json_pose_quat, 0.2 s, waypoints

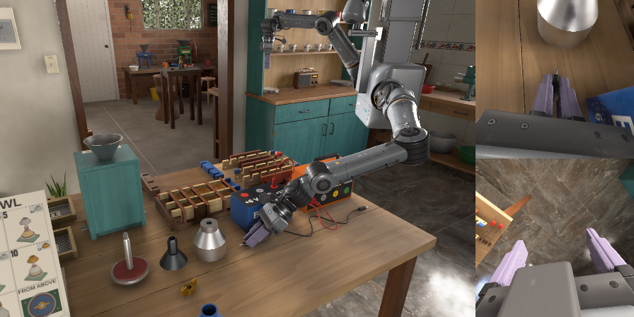R 540 -377 415, 0 0 -100, 0 -100 0, 94. L 546 700 19, 66 25 -70, 35 -94 0, 13. Base. Camera 505 1534 638, 9 -92 -38, -99 -11 1
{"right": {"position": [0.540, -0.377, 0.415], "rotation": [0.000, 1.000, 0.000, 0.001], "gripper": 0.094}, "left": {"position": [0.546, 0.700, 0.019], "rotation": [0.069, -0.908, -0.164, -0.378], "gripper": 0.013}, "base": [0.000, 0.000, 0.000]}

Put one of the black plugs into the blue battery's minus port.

{"left": {"position": [0.547, 0.701, 0.027], "gripper": 0.000}, "base": [0.000, 0.000, -0.001]}
